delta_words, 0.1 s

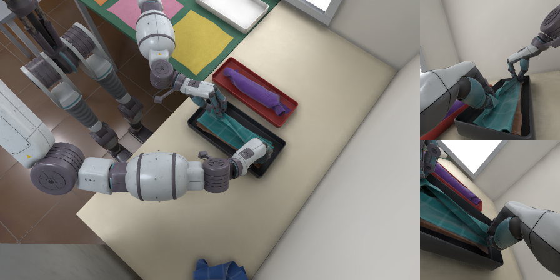R 182 999 301, 43 90 7, 69 -38 62, 0, tips 18 48 154, 29 61 154, 6 62 155. L 35 988 471, 56 72 -41, -78 62 2, 0, tips 17 -48 154, 29 -60 154, 6 -63 156. Base. Camera 1047, 0 94 34, 100 0 0

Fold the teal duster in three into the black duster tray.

R left 3 near 5 tipnear 2 tipleft 2 open 1t505521492i500487495m501493496 L left 3 near 3 tipleft 1t507477492i500513495m501509495 B500500500
